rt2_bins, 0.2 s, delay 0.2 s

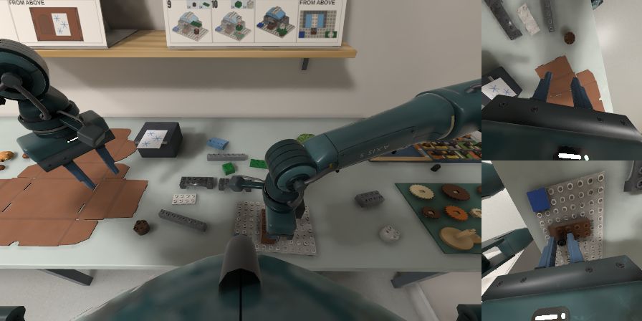R 296 -73 44, 0 0 -100, 100 -8 0, 22. L 359 291 156, 0 0 -100, -79 62 0, 38. Base. Head 0 46. Camera 110 0 455, 70 0 -72, 0 -100 0

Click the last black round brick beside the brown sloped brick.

0 139 101 144 128 122 97 187 128 128 128 128 128 128 166 128 128 128 128 128
